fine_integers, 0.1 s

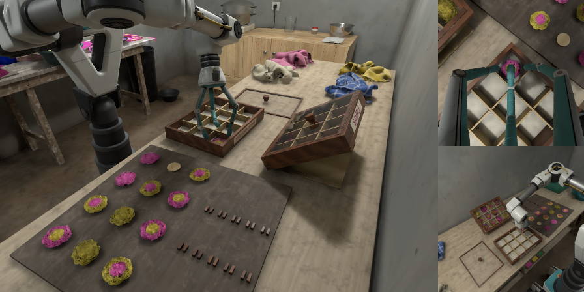R 466 98 44, 30 -28 -91, -93 -32 -20, 60, tips 0 -37 200, 36 20 200, 27 -15 166. Base. Camera 879 -474 472, -48 68 -56, 82 57 -1
46627,9820,4376,24290,-18029,6382,6008,0,-3727,19956,3623,1981,20003,2663,-1540,16579,0,0,0

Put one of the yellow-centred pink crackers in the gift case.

46885,8618,7181,24432,-18124,5699,6023,0,-3788,19957,3462,1979,20006,2686,-1570,16624,6,2,1
